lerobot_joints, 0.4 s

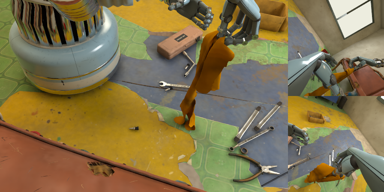R joints 57 51 -20 102 53 -80 5, 646 -174 451, -34 -22 -91, 76 50 -41, 0, tips 15 85 124, 25 96 126, 6 97 127, -11 92 122, -28 95 107. L joints 30 34 -41 73 10 44 113, 528 21 379, -13 -98 17, -99 14 4, 108, tips 16 -23 126, 25 -155 127, 7 -155 127, -11 -156 122, -28 -156 103. Torso joints 24. Camera 602 -731 836, -18 59 -78, 95 31 1
{"right_j1.pos": 56.5, "right_j2.pos": 51.4, "right_j3.pos": -20.3, "right_j4.pos": 102.5, "right_j5.pos": 52.8, "right_j6.pos": -80.0, "right_j7.pos": 5.4, "right_grip.pos": 0, "right_thumb_x.pos": 15.2, "right_thumb_y.pos": 84.7, "right_thumb_z.pos": 124.4, "right_index_x.pos": 24.8, "right_index_y.pos": 96.3, "right_index_z.pos": 126.3, "right_middle_x.pos": 5.7, "right_middle_y.pos": 97.4, "right_middle_z.pos": 126.9, "right_ring_x.pos": -11.1, "right_ring_y.pos": 91.9, "right_ring_z.pos": 122.4, "right_little_x.pos": -28.1, "right_little_y.pos": 95.0, "right_little_z.pos": 106.5, "left_j1.pos": 30.1, "left_j2.pos": 34.2, "left_j3.pos": -40.7, "left_j4.pos": 72.7, "left_j5.pos": 9.7, "left_j6.pos": 44.4, "left_j7.pos": 112.8, "left_grip.pos": 100, "left_thumb_x.pos": 16.1, "left_thumb_y.pos": -22.8, "left_thumb_z.pos": 126.3, "left_index_x.pos": 24.9, "left_index_y.pos": -155.2, "left_index_z.pos": 127.3, "left_middle_x.pos": 6.5, "left_middle_y.pos": -155.1, "left_middle_z.pos": 127.3, "left_ring_x.pos": -11.4, "left_ring_y.pos": -155.8, "left_ring_z.pos": 122.5, "left_little_x.pos": -28.0, "left_little_y.pos": -155.7, "left_little_z.pos": 103.1, "t1.pos": 23.5}

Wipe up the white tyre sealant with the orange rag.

{"right_j1.pos": 56.5, "right_j2.pos": 51.4, "right_j3.pos": -20.3, "right_j4.pos": 102.5, "right_j5.pos": 52.8, "right_j6.pos": -80.0, "right_j7.pos": 5.4, "right_grip.pos": 0, "right_thumb_x.pos": 17.9, "right_thumb_y.pos": 99.0, "right_thumb_z.pos": 117.6, "right_index_x.pos": 22.7, "right_index_y.pos": 85.5, "right_index_z.pos": 123.1, "right_middle_x.pos": 5.7, "right_middle_y.pos": 90.6, "right_middle_z.pos": 124.7, "right_ring_x.pos": -11.1, "right_ring_y.pos": 91.8, "right_ring_z.pos": 122.4, "right_little_x.pos": -28.0, "right_little_y.pos": 95.8, "right_little_z.pos": 106.4, "left_j1.pos": 30.1, "left_j2.pos": 34.2, "left_j3.pos": -40.7, "left_j4.pos": 72.7, "left_j5.pos": 9.7, "left_j6.pos": 44.4, "left_j7.pos": 112.8, "left_grip.pos": 100, "left_thumb_x.pos": 16.1, "left_thumb_y.pos": -22.8, "left_thumb_z.pos": 126.3, "left_index_x.pos": 24.9, "left_index_y.pos": -155.3, "left_index_z.pos": 127.3, "left_middle_x.pos": 6.5, "left_middle_y.pos": -155.1, "left_middle_z.pos": 127.3, "left_ring_x.pos": -11.4, "left_ring_y.pos": -155.8, "left_ring_z.pos": 122.5, "left_little_x.pos": -28.0, "left_little_y.pos": -155.7, "left_little_z.pos": 103.1, "t1.pos": 23.5}
